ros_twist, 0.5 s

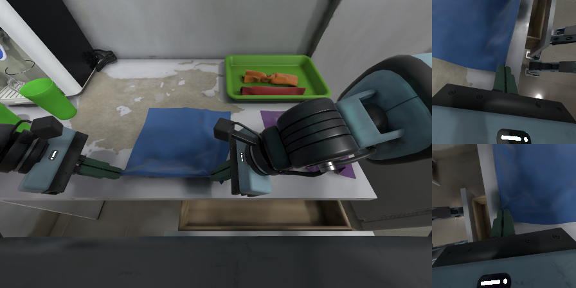R 362 -3 168, 7 57 -82, 100 0 8, 2. L 367 231 168, 7 -57 -82, -100 -1 -8, 2. Base. Head 0 57. Camera 234 0 495, 54 0 -84, 0 -100 0

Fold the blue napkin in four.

right_twist: {linear: {x: -0.031, y: 0.000, z: 0.030}, angular: {x: -0.01, y: 0.13, z: 0.01}}
right_gripper: {position: 0.004}
left_twist: {linear: {x: -0.034, y: 0.000, z: 0.028}, angular: {x: -0.01, y: 0.13, z: 0.00}}
left_gripper: {position: 0.004}
cmd_vel: {linear: {x: 0.000, y: 0.000}, angular: {z: 0.000}}
head: {pan: 0.00, tilt: 0.00}
